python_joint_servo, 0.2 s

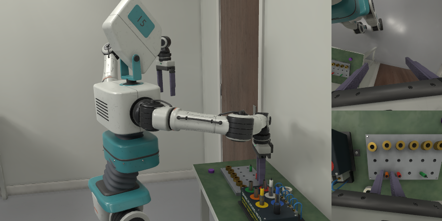R joints 85 54 -96 91 -93 80 -112, 492 -317 30, 0 0 -100, 50 87 0, 22. L joints -21 133 50 108 134 -95 46, 360 255 343, 0 0 -100, 0 100 0, 128. Torso joints 388. Base. Camera -417 -1294 652, 43 87 -23, 89 -45 -5
right.servo_j([1.481, 0.946, -1.676, 1.595, -1.628, 1.394, -1.961])
right.gripper.move(0.022)
left.servo_j([-0.372, 2.313, 0.869, 1.882, 2.333, -1.653, 0.804])
left.gripper.move(0.128)
torso.move(0.388)
base.move(0.000, 0.000, 0.000)

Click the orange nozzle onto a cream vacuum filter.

right.gripper.move(0.000)
